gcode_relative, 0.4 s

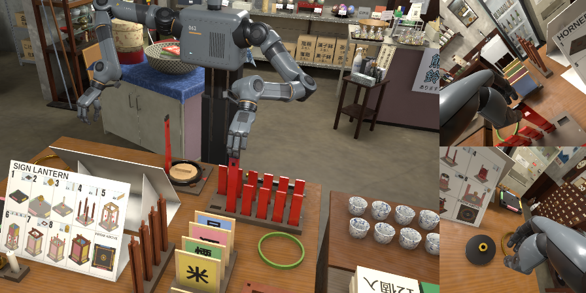R 496 -372 208, 0 0 -100, 94 -34 0, 17, tips 17 30 123, 25 63 125, 6 63 125, -13 40 67. L 604 306 289, 6 0 -100, -99 -9 -6, 22, tips 17 -28 123, 25 -66 125, 6 -66 124, -13 -40 67. Base. Camera 1619 616 938, -81 -29 -51, -36 93 4

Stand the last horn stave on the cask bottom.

T1 G91 G1 X0.0 Y0.0 Z0.0 A0.0 B0.0 C0.0 S16.7
T2 G91 G1 X-0.1 Y-0.7 Z-13.9 A0.0 B0.0 C-0.3 S22.0
